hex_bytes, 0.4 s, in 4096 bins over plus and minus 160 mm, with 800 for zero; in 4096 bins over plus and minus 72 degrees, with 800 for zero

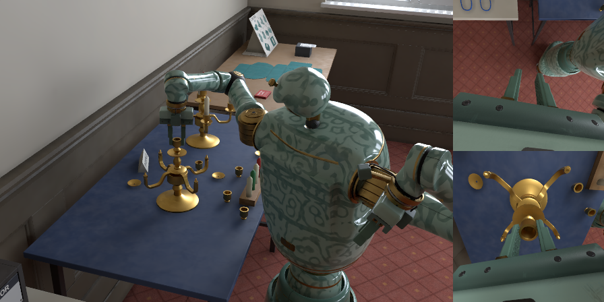R -146 740 1540, 0 100 0, 100 0 1, 30. L 304 602 834, -37 90 23, 52 -1 86, 26. Base. Camera 985, 2 45 89, 100 -3 0

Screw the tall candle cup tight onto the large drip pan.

7FC7FF7F5808809D67FFF800800800800800800C39800800800
